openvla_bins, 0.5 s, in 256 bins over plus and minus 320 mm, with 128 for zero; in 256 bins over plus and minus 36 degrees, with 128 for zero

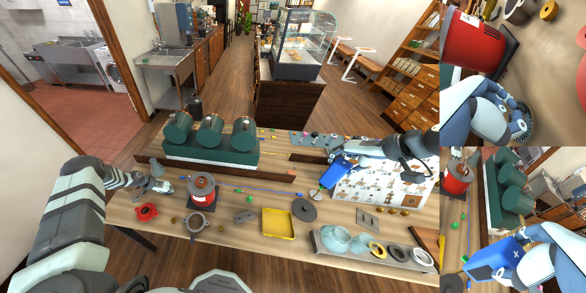R 367 60 450, 1 70 71, -58 -58 58, 35, tips 13 15 104, 20 64 105, 6 64 105, -8 32 49. L -283 246 807, 0 53 85, -100 0 0, 0, tips 14 -30 91, 15 -47 91, 5 -37 59, -8 -34 52. Base. Head 10 45. Camera 1563, 0 -71 -71

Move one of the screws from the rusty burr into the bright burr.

128 128 128 128 128 128 65 128 128 128 128 128 128 128 128 128 128 128 128 128 129 129 128 128 128 0 128 128 128 128 128 128 128 128 128 128 128 128 128 128 128 128 128
